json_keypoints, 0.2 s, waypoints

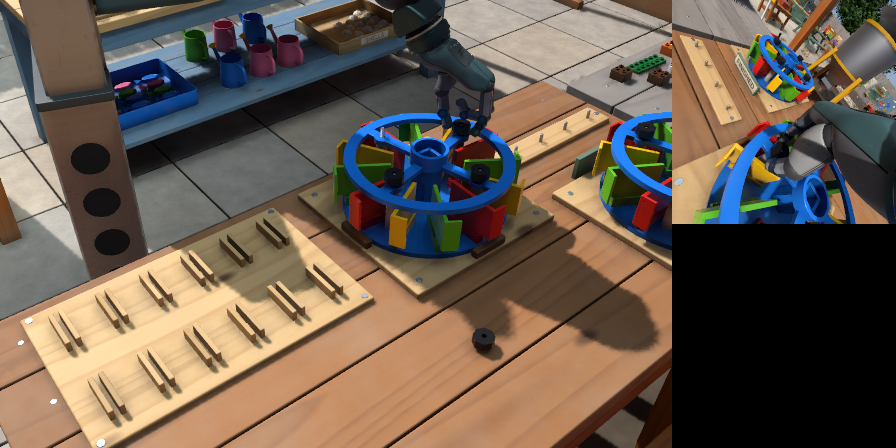R 445 -376 105, 0 0 -100, 69 -72 0, 17, tips 17 24 125, 15 68 126, 6 45 77. Base. Camera -54 -1188 680, 26 72 -64, 94 -34 0
{"arm": {"points": [444.3, -375.6, 225.2, 432.0, -362.4, 105.1, 457.8, -389.2, 105.3], "thumb": [16.7, 24.0, 124.6], "index": [14.5, 68.0, 125.8], "middle": [6.5, 44.5, 77.5]}, "base": [0.0, 0.0, 0.000]}

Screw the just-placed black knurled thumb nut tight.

{"arm": {"points": [444.0, -376.0, 225.2, 436.1, -367.2, 105.1, 453.2, -385.0, 105.3], "thumb": [0.0, 34.0, 124.6], "index": [31.6, 59.1, 125.2], "middle": [6.5, 44.2, 75.6]}, "base": [0.1, 0.0, 0.000]}
